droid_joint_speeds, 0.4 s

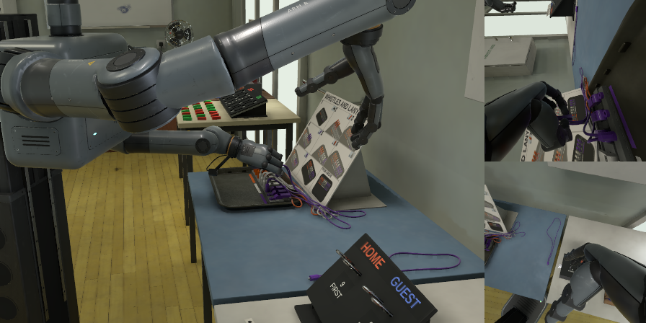R joints 80 49 -44 57 -88 107 -152, 589 -138 385, -62 24 -74, 78 15 -61, 96, tips 17 -13 122, 29 106 123, 6 107 125, -18 107 121. L joints -39 26 6 129 32 -17 -61, 444 421 87, 69 48 -54, -68 69 -25, 0, tips 17 -34 108, 25 -55 109, 6 -45 65, -13 -42 58. Torso joints 656. Base. Camera 597 -975 558, -18 94 -30, 98 18 -1

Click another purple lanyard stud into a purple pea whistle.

[0.00, 0.00, 0.00, 0.00, 0.00, 0.00, 0.00, 0.00, 0.000, 0.000, 0.000, 0.000, 0.000, 0.000, 0.000, 0.000, 0.000, 0.000, 0.000, 0.000, -0.12, -0.16, -0.17, -0.16, -0.12, 0.40, -0.18, 1.00, 0.002, 0.001, 0.000, 0.000, 0.000, 0.000, 0.000, 0.000, 0.000, 0.000, 0.000, 0.000, 0.000, 0.000, 0.000, 0.000]
